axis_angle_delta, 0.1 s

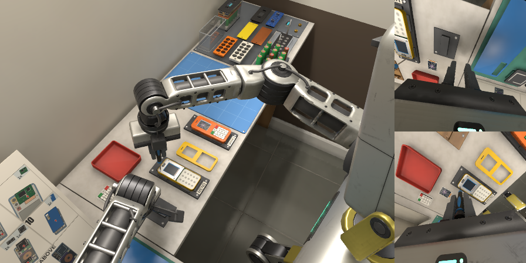R 502 37 110, 0 0 -100, -53 -85 0, 16. L 428 177 61, 20 -7 -98, -22 97 -11, 20. Base. Camera 160 307 759, 38 -48 -79, -76 -65 3

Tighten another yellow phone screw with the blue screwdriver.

right position: 0.0 0.1 0.0; rotation: 0.00 0.00 1.00 29.5; gripper: 0.0
left position: 0.0 0.0 0.0
base: 0.0 0.0 0.0
